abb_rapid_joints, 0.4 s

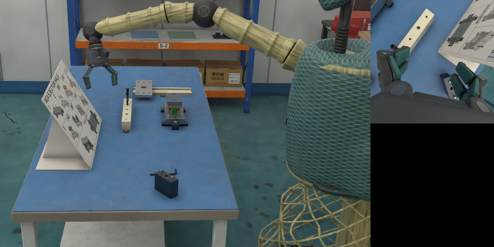R joints 114 11 19 44 -1 -87 59, 965 -205 133, -24 36 -90, 84 54 -2, 101. Torso joints 518. Base. Camera 320 1801 922, 13 -90 -42, -99 -16 3
MoveAbsJ [114.5,11.2,18.8,43.7,-0.7,-87.0,58.6], vmax, fine, tool0;
g_MoveTo 100.8;
Set_torso [518.1];
Set_base [0.0,0.0,0.0];

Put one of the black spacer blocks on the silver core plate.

MoveAbsJ [113.2,10.4,16.1,40.4,6.6,-77.3,81.2], vmax, fine, tool0;
